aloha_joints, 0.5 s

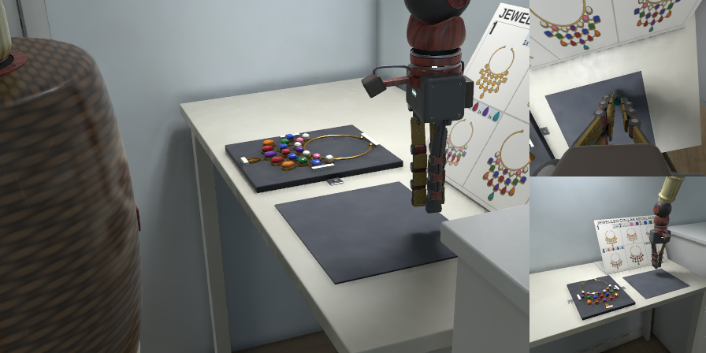R joints 1 41 35 80 0 22 21, 617 -7 842, 1 0 -100, -36 -93 0, 12. Torso joints 373. Camera 57 -674 1246, 39 83 -39, 89 -44 -6
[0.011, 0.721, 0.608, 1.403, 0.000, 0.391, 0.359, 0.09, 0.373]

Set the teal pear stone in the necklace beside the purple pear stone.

[-0.216, 0.649, 0.630, 1.472, 0.008, 0.380, 0.424, 0.00, 0.373]
